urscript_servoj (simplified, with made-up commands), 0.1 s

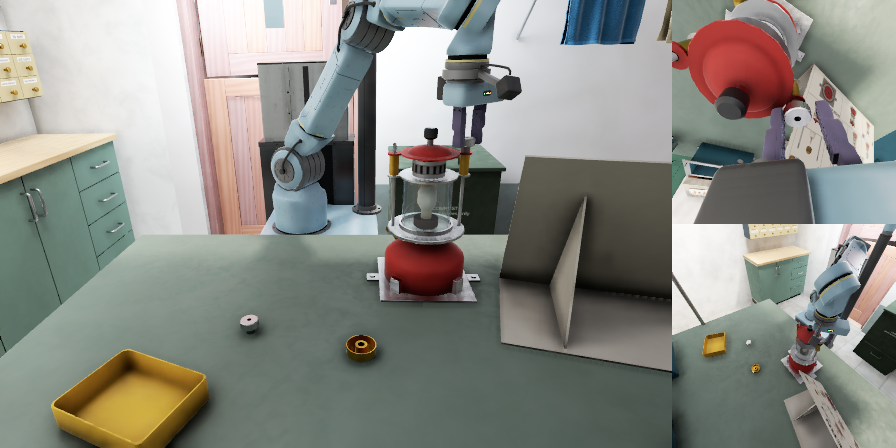R joints -60 30 -39 70 -13 103 133, 488 332 258, 0 1 -100, -62 78 0, 32. Torso joints 391. Base. Camera 1184 180 405, -92 -7 -39, -6 100 -3
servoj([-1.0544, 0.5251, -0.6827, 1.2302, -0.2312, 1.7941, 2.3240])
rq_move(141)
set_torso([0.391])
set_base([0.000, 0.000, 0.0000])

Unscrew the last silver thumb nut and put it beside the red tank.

servoj([-1.0069, 0.5150, -0.5946, 1.2180, -0.2663, 1.7853, 2.0627])
rq_move(192)
